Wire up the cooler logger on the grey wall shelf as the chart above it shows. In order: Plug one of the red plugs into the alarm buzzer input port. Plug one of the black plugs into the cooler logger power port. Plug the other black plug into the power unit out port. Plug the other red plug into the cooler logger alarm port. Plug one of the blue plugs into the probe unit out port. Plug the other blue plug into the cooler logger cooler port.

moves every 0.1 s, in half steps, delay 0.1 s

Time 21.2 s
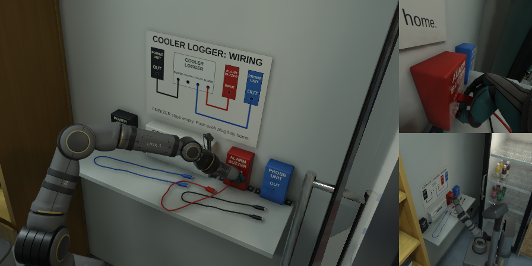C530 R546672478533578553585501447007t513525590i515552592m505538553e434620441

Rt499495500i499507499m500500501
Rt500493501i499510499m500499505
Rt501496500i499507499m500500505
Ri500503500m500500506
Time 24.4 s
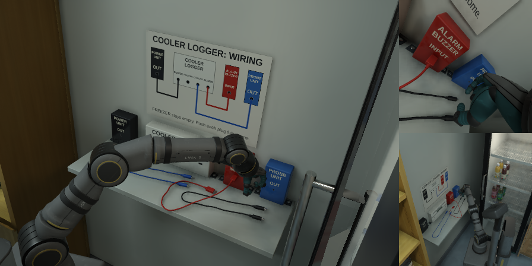C530 R557665453509599489575500566014t514521591i514558591m505536562e459622420

R509518476481454479500
R509522476483456477500
R507524478483456477500
R507526480487460477500
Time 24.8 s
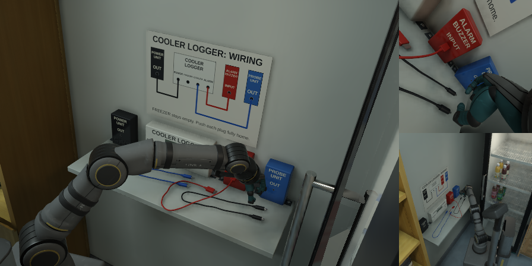C530 R560668449524596484557500582014t514521591i514558591m505536562e460621417

R505526484489462477500
R505528486491468482500
R502526490493474484500
R502524494495480488500
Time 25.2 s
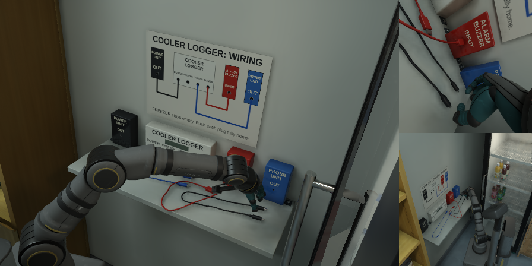C530 R561672446538591484539500592014t514521591i514558591m505536562e459620413

R500520496496486492500
R500514498
hold
R500502502500498498500
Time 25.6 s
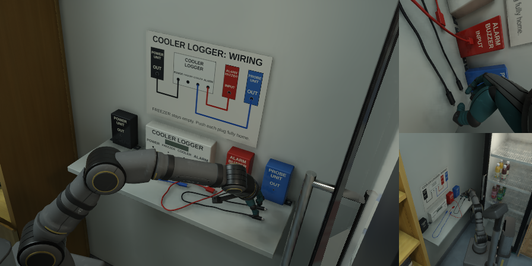C530 R562675445544588486530500595014t514521591i514558591m505536562e460619411

R500500502
hold
hold
hold
